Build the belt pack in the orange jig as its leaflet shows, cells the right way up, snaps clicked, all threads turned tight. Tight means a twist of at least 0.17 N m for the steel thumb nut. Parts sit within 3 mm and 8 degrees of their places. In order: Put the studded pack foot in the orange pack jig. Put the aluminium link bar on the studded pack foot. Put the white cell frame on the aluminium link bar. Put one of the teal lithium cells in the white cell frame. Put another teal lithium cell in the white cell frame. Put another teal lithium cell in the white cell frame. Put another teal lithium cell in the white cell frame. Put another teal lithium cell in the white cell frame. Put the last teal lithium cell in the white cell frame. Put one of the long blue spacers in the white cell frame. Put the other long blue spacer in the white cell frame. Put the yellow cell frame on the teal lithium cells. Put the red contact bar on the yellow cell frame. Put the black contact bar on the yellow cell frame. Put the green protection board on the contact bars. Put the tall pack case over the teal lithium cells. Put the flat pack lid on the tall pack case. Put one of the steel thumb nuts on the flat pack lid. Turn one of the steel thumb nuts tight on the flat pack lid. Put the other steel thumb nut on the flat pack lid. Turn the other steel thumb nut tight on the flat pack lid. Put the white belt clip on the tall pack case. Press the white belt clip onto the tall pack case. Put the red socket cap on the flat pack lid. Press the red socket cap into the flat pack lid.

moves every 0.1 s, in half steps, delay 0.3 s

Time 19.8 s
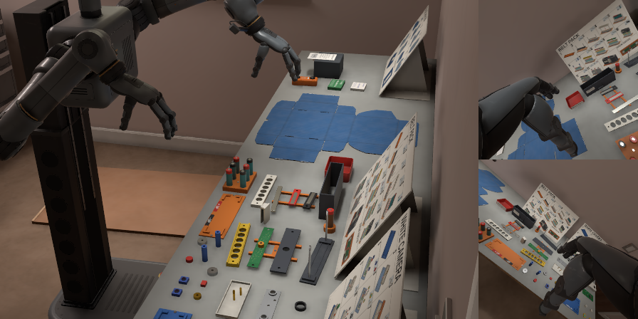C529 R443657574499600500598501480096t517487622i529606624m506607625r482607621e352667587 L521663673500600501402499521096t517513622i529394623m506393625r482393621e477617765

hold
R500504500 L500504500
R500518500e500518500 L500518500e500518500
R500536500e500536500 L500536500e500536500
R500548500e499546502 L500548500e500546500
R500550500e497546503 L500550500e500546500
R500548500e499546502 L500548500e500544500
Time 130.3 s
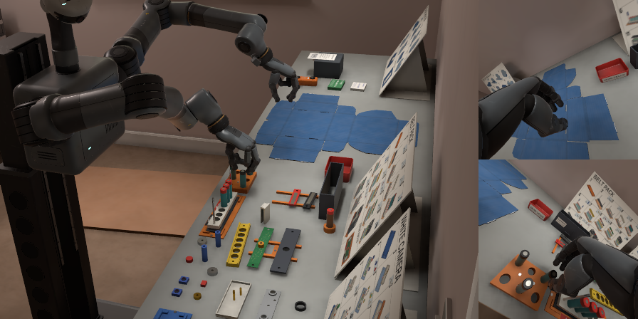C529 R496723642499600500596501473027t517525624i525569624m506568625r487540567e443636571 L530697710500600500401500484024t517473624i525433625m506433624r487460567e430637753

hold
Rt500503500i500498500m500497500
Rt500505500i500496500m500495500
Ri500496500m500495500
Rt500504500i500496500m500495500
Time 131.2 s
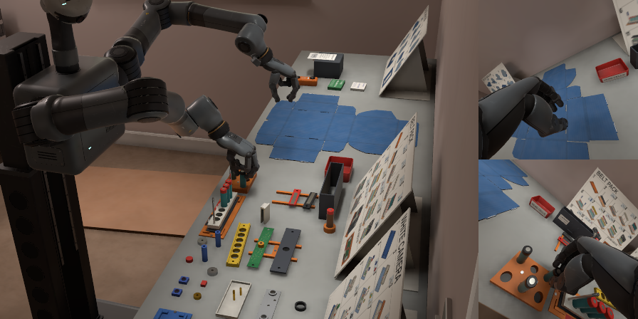C529 R496727642499600500596500473017t517530624i525564624m506563625r487540567e444638571 L530697710500600500401500484024t517473624i525433625m506433624r487460567e430637753

Rt500506498i500498499m500498498r500500499
Rt501513496i500495498m500495497r500500497
R500498500t501517494i499493497m500493496
R500482500t502515495i499492497r500500497
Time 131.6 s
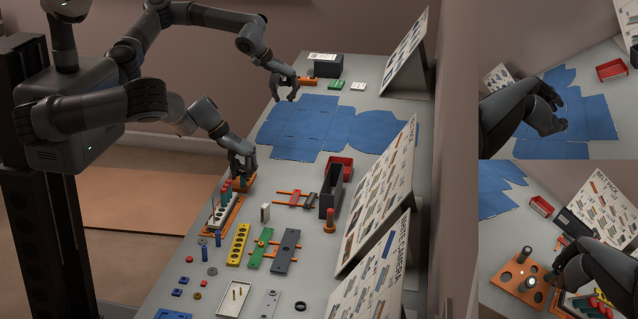C529 R496727642500600500596500473013t517531624i525562625m506559625r487540567e444638571 L530697710500600500401500484024t517473624i525433625m506433624r487460567e430637753

R500460500m500493497r500500497
R498436499t501511497i499492498m500494498r500500497e488466490
R498420499t501509498i499494499m500496499r500500497e482454488
R498410496t501509497r500500497e479452485
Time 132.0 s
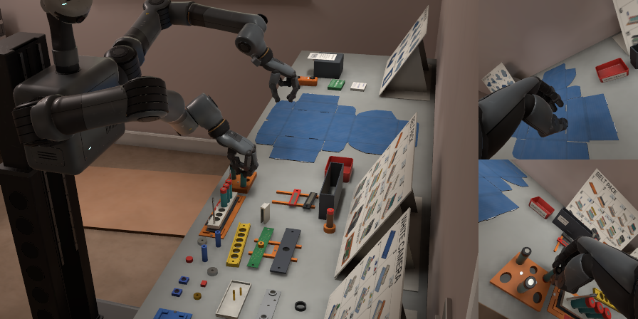C529 R496725642499600500596501473009t517534623i525562624m506558624r487540563e444638571 L530697710500600500401500484024t517473624i525433625m506433624r487460567e430637753

R495414491500502500500t501510497e477456481
R489430475500504500500t501511497i499493498r500501498e476462473
R483448460500506500500t501512496i499492497m500495497e474470463
R475468438500508500500t502514496m500494497r500501499e469478449
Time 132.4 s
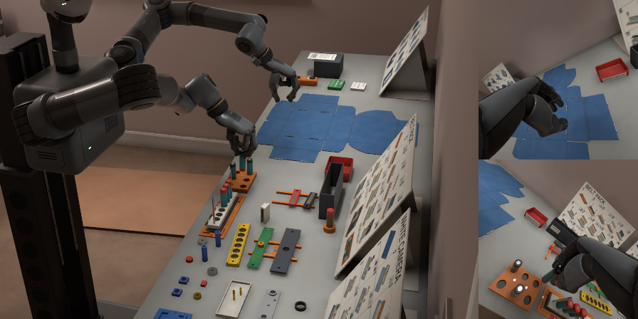C529 R496708642500600500596500472010t517534623i525562625m506558624r487540559e440629568 L530697710500600500401500484024t517473624i525433625m506433624r487460567e430637753

R468484419499510502500t502514495i499491497r500501499e462484435
R461494406499512502500r500501499e454488426
R459500402500514500500r500501499e448492424
R464506411500512500500e452496435
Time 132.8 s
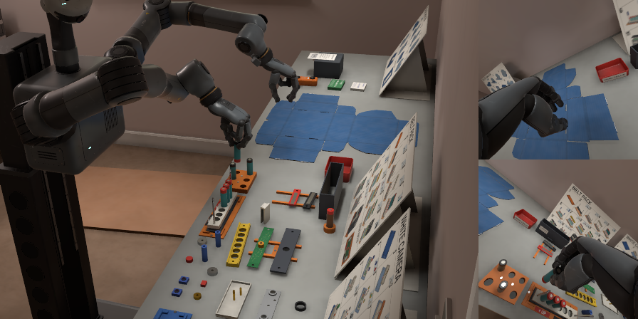C529 R492698632500600500595500468009t517534623i525561625m506558624r487541558e435622560 L530697710500600500401500484024t517473624i525433625m506433624r487460567e430637753

R470512429499510502500
R480526452499508502500
R489542470
R496564486
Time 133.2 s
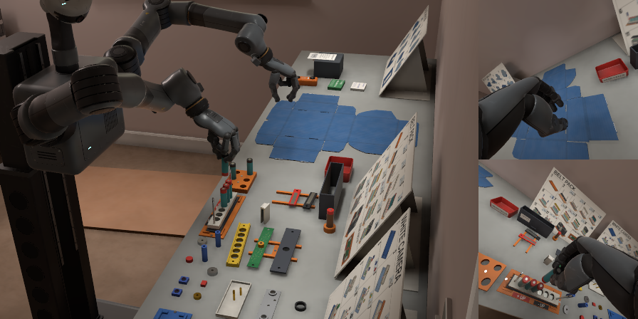C529 R483698612500600501591500459009t517534623i525562625m506558624r486543557e424621544 L530697710500600500401500484024t517473624i525433625m506433624r487460567e430637753

R499580494e526536506
R501572498
R500552500
R499528502
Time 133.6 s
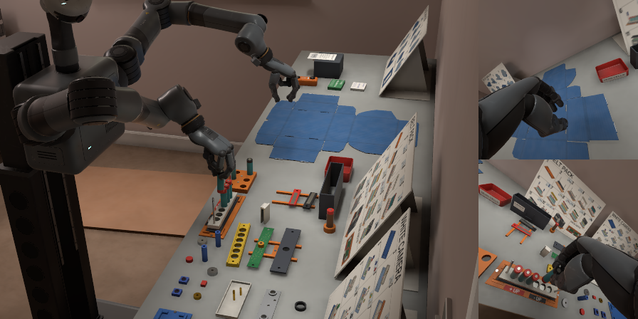C529 R481706607500600500590500457009t517534623i525562625m506558624r486543557e423625539 L530697710500600500401500484024t517473624i525433625m506433624r487460567e430637753

hold
hold
hold
hold
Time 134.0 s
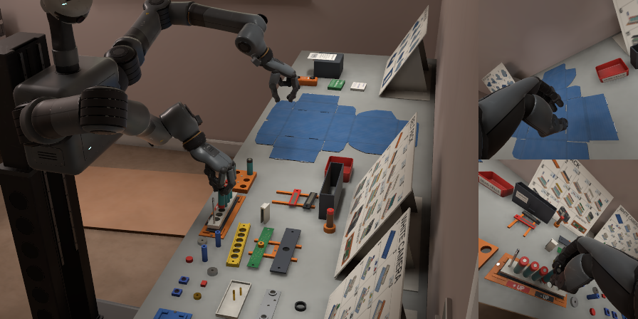C529 R481718607499600500590501457009t517534623i525562625m506558624r486543557e427631541 L530697710500600500401500484024t517473624i525433625m506433624r487460567e430637753

hold
R497504500499502494500
R494510501500502490500
R494516501
R496516499
R498516499
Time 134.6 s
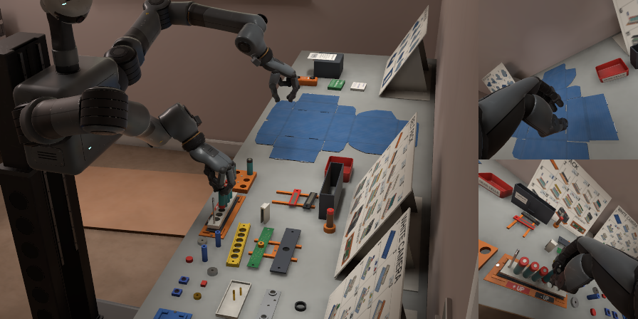C529 R481719607502600500590498456009t517534623i525562625m506558624r486543557e427631541 L530697710500600500401500484024t517473624i525433625m506433624r487460567e430637753

R500516500
R500512500
hold
hold
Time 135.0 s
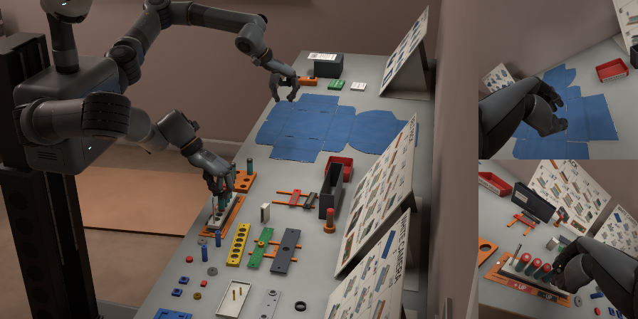C529 R480722607504600500590496456009t517534623i525562625m506558624r486543557e428634540 L530697710500600500401500484024t517473624i525433625m506433624r487460567e430637753

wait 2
Re499512492
Re498540477
Re497570469
Re494582469
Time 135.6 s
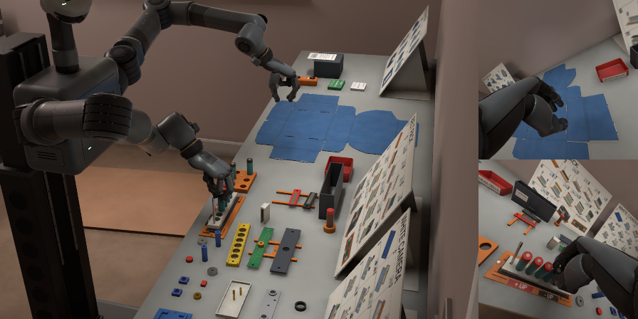C529 R480723607504600500590496456009t517534623i525562625m506558624r486543557e429635541 L530697710500600500401500484024t517473624i525433625m506433624r487460567e430637753

Re492582472
Re491582477
Re489586485
R500500500e485586487
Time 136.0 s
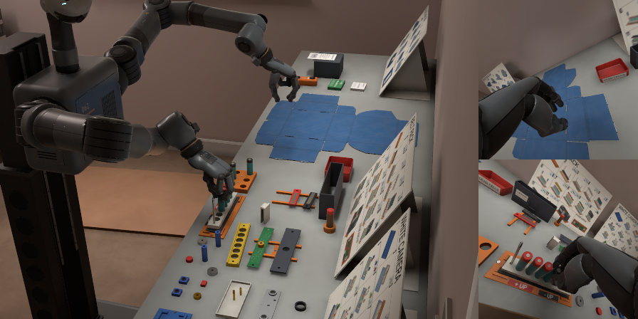C529 R480723607504600500590497456009t517534623i525562625m506558624r486543557e428647535 L530697710500600500401500484024t517473624i525433625m506433624r487460567e430637753

Re484586494
Re483586502
Re481584505
R498502499e478582511
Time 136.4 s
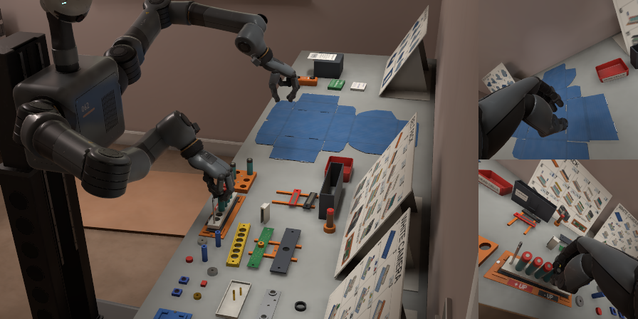C529 R480723607504600500590497456009t517534623i525562625m506558624r486543557e425665532 L530697710500600500401500484024t517473624i525433625m506433624r487460567e430636753

Re478582518
Re475582524
Rt501511497i499492497m500496499e476578529 L498500499t500502500i500499500m500498500
R500500500t500504499i500497499m500498500 L491506485500498500500
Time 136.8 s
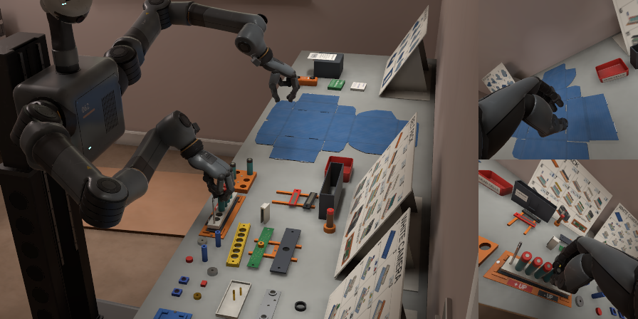C529 R480723607504600501590497457009t517534623i525562625m506558624r486543557e421683533 L530697710500600500401500484024t517473624i525433625m506433624r487460567e430637753

Rt500499500i500501500m500501500 L481512466500494500500
R500500500498500499500t500499500 L467520442500488500500
Rt500499500i500502500m500502500 L457528423500484500500
Rt500498500i500502500m500503500 L450532413500482500500
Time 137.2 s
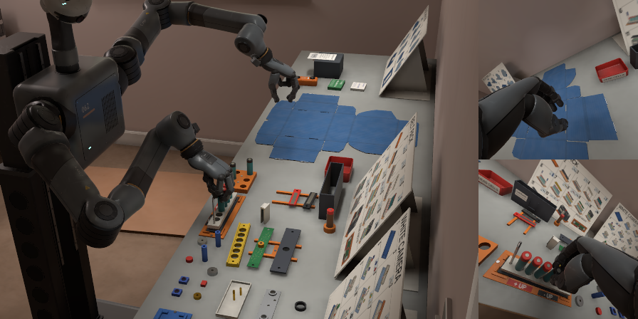C529 R480723607504600501590497457009t517534623i525561624m506558624r486543557e417697537 L529697710500600500401500484025t517474624i525432625m506432624r487460567e430637753

R500496500t500495500i500505500m500507500r500500501 L447532410500482500500
R500480500t500495500m500507500r500499505 L448534408500482500500
R500460500i500502500r500497506e511484499 L448534408500482500500
R500456497r500498507e513480497 L448534408500482503500
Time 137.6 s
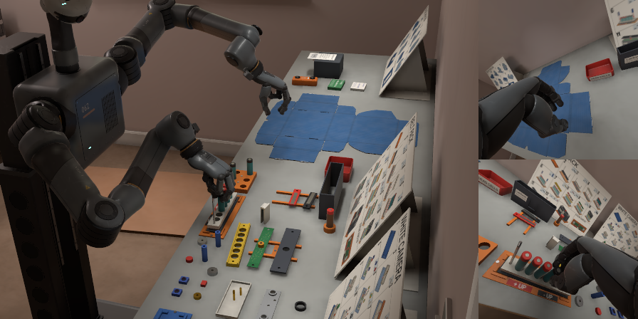C529 R480723607504600500590496457014t517531623i525564625m506560624r486543557e417697537 L520703694500600500404500473027t517475624i525432625m506431624r487460567e436637751

R499462492r500499505 L450532413499482502500e579506441
R495472475r500500504 L457528426500484500500
R491480454500498500500 L464522442500488500500
R488484426500494500500 L478524464
